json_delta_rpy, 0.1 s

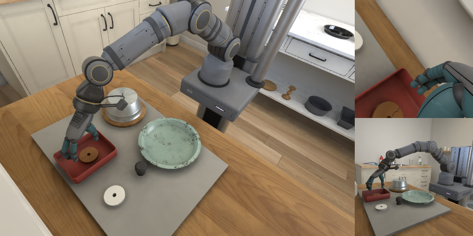R 669 -67 77, 0 0 -100, 99 17 0, 65, tips 12 0 105, 18 78 106, 3 78 105. Base. Camera 786 279 555, -59 -35 -73, -61 78 12

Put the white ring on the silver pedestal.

{"arm": {"position": {"x": 4.2, "y": 21.3, "z": -1.5}, "rotation": {"roll": 0.0, "pitch": 0.0, "yaw": 3.5}, "grip": 0.87}}
